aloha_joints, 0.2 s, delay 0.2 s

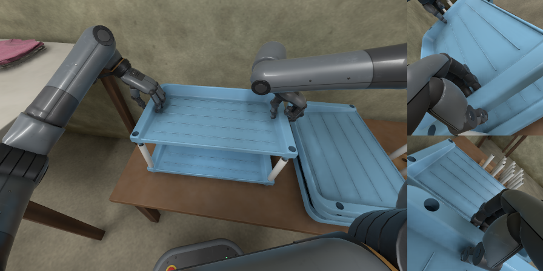R joints 100 84 -104 123 88 -105 161, 484 -353 740, 1 0 -100, -30 -95 0, 30, tips 16 20 124, 25 66 125, 6 66 124, -14 42 57. L joints 60 36 -30 79 95 -97 -61, 609 96 742, 2 -1 -100, 30 95 0, 30, tips 17 -26 123, 26 -72 124, 6 -72 124, -15 -72 121. Torso joints 375. Base. Head -10 50. Camera 126 -14 1126, 63 -11 -77, -18 -98 0
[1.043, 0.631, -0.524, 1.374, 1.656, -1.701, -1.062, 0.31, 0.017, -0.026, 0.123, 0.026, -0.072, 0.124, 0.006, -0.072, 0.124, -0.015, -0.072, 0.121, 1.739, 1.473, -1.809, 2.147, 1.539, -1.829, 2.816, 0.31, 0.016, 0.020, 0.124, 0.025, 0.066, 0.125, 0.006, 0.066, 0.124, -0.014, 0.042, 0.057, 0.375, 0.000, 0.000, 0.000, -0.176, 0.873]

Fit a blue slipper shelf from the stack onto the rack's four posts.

[1.030, 0.623, -0.532, 1.360, 1.643, -1.686, -1.081, 0.16, 0.025, -0.074, 0.096, 0.024, -0.042, 0.113, 0.006, -0.056, 0.118, -0.014, -0.063, 0.119, 1.717, 1.461, -1.817, 2.143, 1.521, -1.811, 2.825, 0.16, 0.025, 0.072, 0.098, 0.022, 0.034, 0.111, 0.006, 0.040, 0.110, -0.013, 0.042, 0.057, 0.375, 0.000, 0.000, 0.000, -0.177, 0.873]
